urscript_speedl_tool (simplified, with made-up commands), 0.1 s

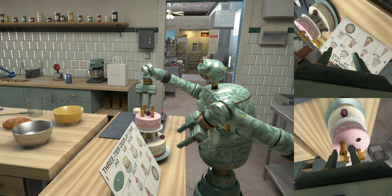R -10 349 1129, -8 92 -38, 98 2 -18, 36. L 140 366 763, -58 69 42, -10 46 -88, 65. Base. Camera 637, 0 26 97, 100 -1 0

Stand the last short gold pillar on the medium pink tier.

right: speedl(in_tool([-0.016, -0.005, -0.031, 0.00, 0.00, 0.00]), a=5)
right: rq_move(172)
left: speedl(in_tool([0.000, 0.000, 0.000, 0.00, 0.00, 0.00]), a=5)
left: rq_move(104)
set_base([0.000, 0.000, 0.00])
